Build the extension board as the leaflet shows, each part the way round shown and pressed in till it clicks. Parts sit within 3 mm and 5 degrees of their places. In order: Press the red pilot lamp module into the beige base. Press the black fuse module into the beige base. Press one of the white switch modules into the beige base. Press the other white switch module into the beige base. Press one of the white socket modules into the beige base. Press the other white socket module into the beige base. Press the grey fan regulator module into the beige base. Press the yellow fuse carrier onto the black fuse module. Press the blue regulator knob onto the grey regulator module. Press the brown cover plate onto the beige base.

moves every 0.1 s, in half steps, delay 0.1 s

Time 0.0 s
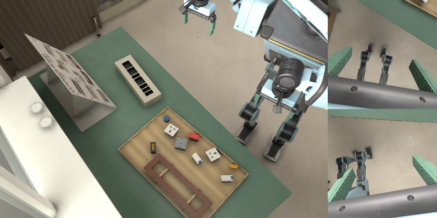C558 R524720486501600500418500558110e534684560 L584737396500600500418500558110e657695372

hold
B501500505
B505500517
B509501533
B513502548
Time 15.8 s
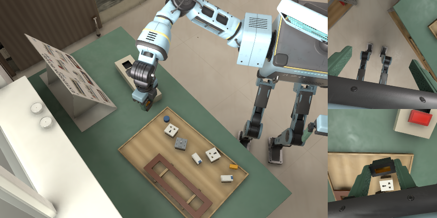C558 R470767429500600499557501582044e508689494 L621737365500600501402500522110e697695371

R489504585500536500500
R488506591500534500500
R488512591500532500500
R489522577502526500500
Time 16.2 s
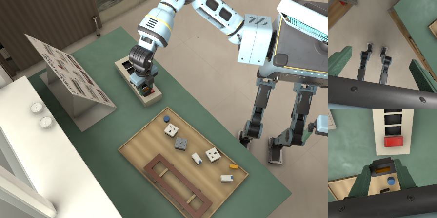C558 R468769449500600499577501564044e515684504 L621737365500600501402500522110e697695371

R492530557502518500500
R497532530500510500500
R498528512
R500518502
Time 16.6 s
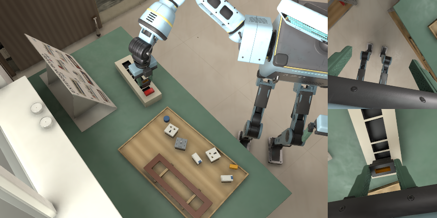C558 R467775459500600499584500554044e515685507 L621737365500600501402500522110e697695371

hold
hold
hold
R498512500500498500500
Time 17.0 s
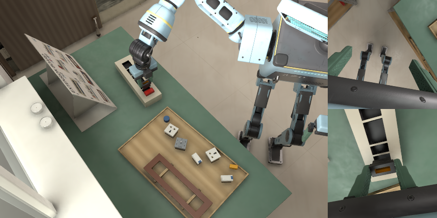C558 R467777459500600500584500554044e515685507 L621737365500600501402500522110e697695371

R498526500
R500526500
R500522500
R500520500
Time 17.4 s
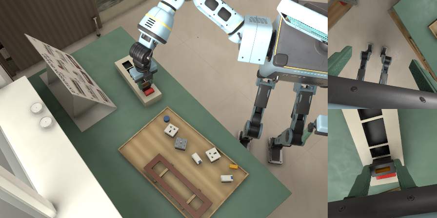C558 R466782459500600500583500555044e513687506 L621737365500600500402500522110e697695371

R500520500
R500522500
R500526500
R500526500
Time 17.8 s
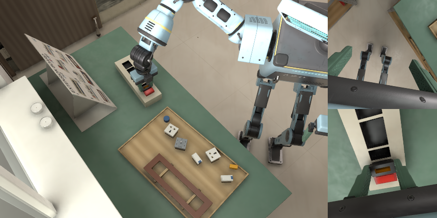C558 R466786459500600499583500555044e512689505 L621737365500600500402500522110e697695371

R500530502
R500526502
R500522502
R500514500
R500504500
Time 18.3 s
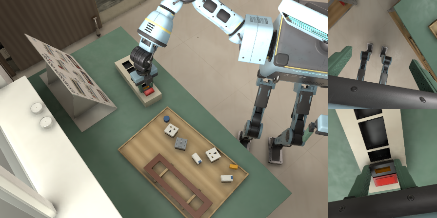C558 R466787459500600500583500555044e511689505 L621737365500600501402500522110e697695371

R500496500
R500490500
R500488500
hold
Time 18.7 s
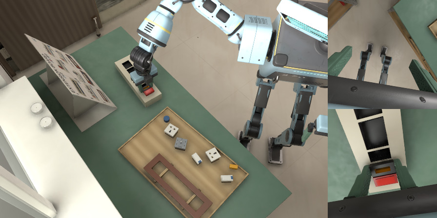C558 R466786459500600500583500555044e512689505 L621737365500600501402500522110e697695371

hold
hold
R500502500
R500506500500500500514
R500506500
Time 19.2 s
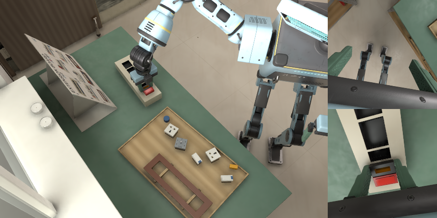C558 R466786459500600500583500555045e512689505 L621737365500600500402500522110e697695371

hold
hold
R502498500
R502482500
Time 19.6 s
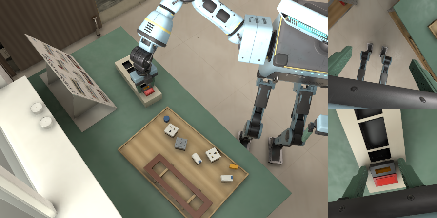C558 R466786459500600500583500555058e512689505 L621737365500600501402500522110e697695371

R503466496
R512460480500504500500
R525460460500512500500
R539468438500522500500
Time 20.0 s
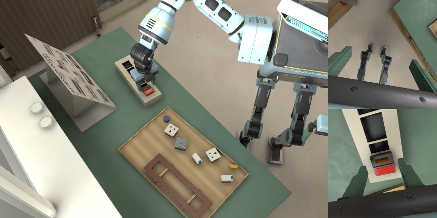C558 R469778455500600500586500551058e514685504 L621737365500600500402500522110e697695371

R550478421500532500500
R553486416500540500500e499472445
R553492416498544500500e500472439
R555496414498546500500
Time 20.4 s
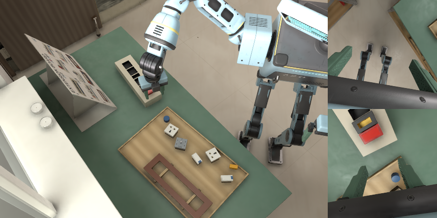C558 R480774437500600500597500525058e514679493 L621737365500600500402500522110e697694371

R555496414498550500500
R555498414498552500500e501488435
R555500414498554500500e496500440
R553500414498554500500e489510445
